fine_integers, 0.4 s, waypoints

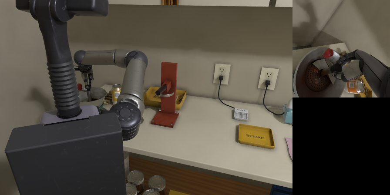R 612 -72 186, 0 0 -100, 97 -26 0, 24, tips 11 19 104, 20 54 105, 5 56 105, -9 36 47. Base. Camera -572 -48 671, 86 -25 -44, -28 -96 -2
61218,-7176,18597,24890,19167,-21,2363,1098,1908,10424,2040,5428,10542,495,5634,10511,-852,3628,4712,0,0,0

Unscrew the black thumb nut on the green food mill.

61128,-7482,18598,14738,27780,-31,834,1143,3971,9823,1849,4271,10139,485,4481,10097,-851,3637,4715,-6,1,0
